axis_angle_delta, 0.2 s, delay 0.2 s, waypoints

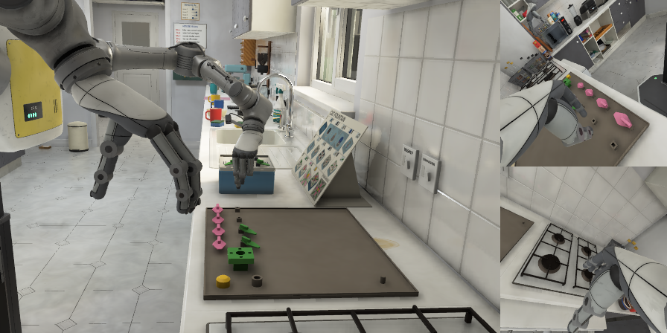R 547 -526 303, 0 0 -100, 98 -18 0, 104, tips 9 -10 133, 25 112 135, 6 113 135, -11 113 131. L 604 173 114, -3 -1 -100, 12 99 -2, 11, tips 15 -31 134, 17 -70 135, 7 -47 80, -11 -44 71. Base. Camera 712 -1043 479, -6 97 -25, 100 7 3

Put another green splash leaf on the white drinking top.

right position: 0.0 0.0 0.0; rotation: -0.03 0.99 0.12 0.5; thumb: 0.0 0.0 0.0; index: 0.0 0.0 0.0; middle: 0.0 0.0 0.0
left position: 1.2 -6.5 -1.7; rotation: 0.02 -0.06 -1.00 15.0; gripper: 1.2; thumb: 0.0 0.0 0.0; index: 0.0 0.0 0.0; middle: 0.0 0.0 0.0; ring: 0.0 0.0 0.0
base: 0.0 0.0 0.0
